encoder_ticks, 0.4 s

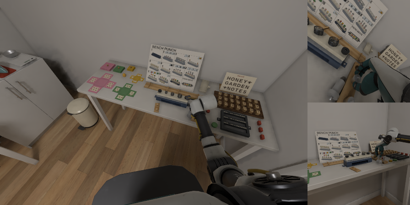R joints 13 17 85 -2 -64 31, 516 -398 853, 3 -1 -100, 87 -49 4, 20, tips 15 29 124, 24 63 125, 6 63 126, -10 40 60, -21 39 55. Torso joints 419. Base. Camera 70 -17 1517, 63 -11 -77, -17 -99 0
2197,2245,3020,2023,1321,2402,20,15,29,124,24,63,125,6,63,126,-10,40,60,-21,39,55,419,0,0,2048

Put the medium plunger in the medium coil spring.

2253,2226,3088,2012,1201,2380,5,16,46,119,22,55,122,6,53,122,-10,41,57,-21,41,51,419,0,0,2048
